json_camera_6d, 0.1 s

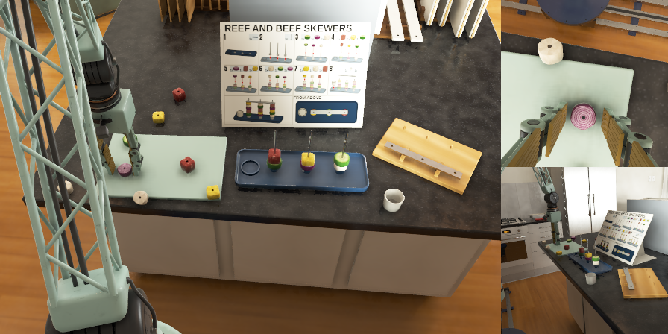R -346 -4 1295, 0 65 76, -100 -4 3, 57. Camera 1018, -1 -65 -76
{"arm": {"position": [-0.346, -0.004, 1.295], "rotation": [-0.050, 0.760, -0.648, -0.999, -0.037, 0.034], "gripper": 0.057}}

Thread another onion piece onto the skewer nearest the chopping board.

{"arm": {"position": [-0.345, -0.004, 1.295], "rotation": [-0.050, 0.760, -0.648, -0.999, -0.037, 0.034], "gripper": 0.035}}
